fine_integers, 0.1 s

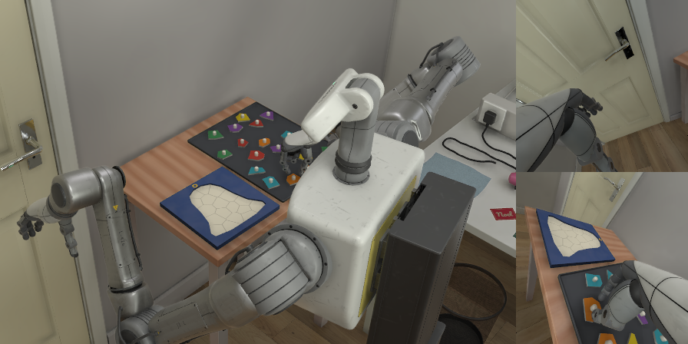R 403 -484 41, 0 0 -100, 92 39 0, 9, tips 16 33 135, 16 68 135, 7 47 80, -11 43 72. L 635 226 224, 0 0 -100, -100 0 0, 104, tips 9 10 133, 25 -112 135, 6 -113 135, -11 -113 131. Base. Camera -297 971 1341, 38 -68 -63, -86 -51 3
40334,-48395,4110,-17367,-26135,30,881,1555,3253,13454,1644,6777,13536,681,4732,8014,-1078,4327,7158,63479,22556,22446,22210,-22210,-48,10370,877,988,13310,2492,-11248,13484,646,-11253,13532,-1139,-11313,13133,0,0,0

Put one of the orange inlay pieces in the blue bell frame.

40421,-48351,3370,-17368,-26137,25,897,1610,3235,13461,1681,6859,13590,675,4717,8007,-1076,4323,7184,63508,22534,22432,22207,-22208,-32,10370,877,988,13310,2493,-11248,13484,646,-11253,13532,-1140,-11313,13133,-3,-15,4
